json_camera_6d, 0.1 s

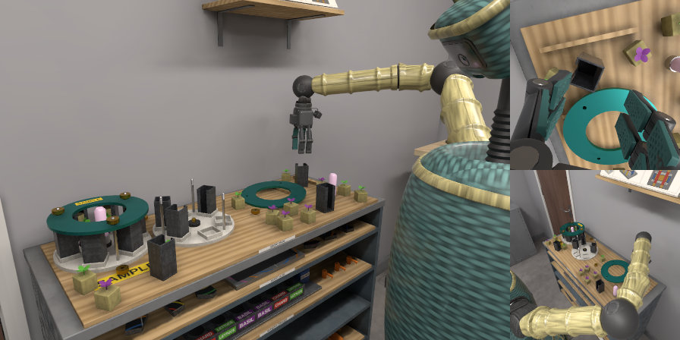R 183 -89 1395, 0 96 27, 20 27 -94, 64. Base. Camera 1362, 0 -96 -28
{"arm": {"position": [0.183, -0.089, 1.395], "rotation": [0.979, -0.052, 0.198, 0.205, 0.267, -0.942], "gripper": 0.064}, "base": [0.000, 0.000, 0.000]}

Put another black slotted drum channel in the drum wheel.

{"arm": {"position": [0.191, -0.070, 1.418], "rotation": [0.991, -0.039, 0.127, 0.133, 0.274, -0.953], "gripper": 0.064}, "base": [0.000, 0.000, 0.000]}
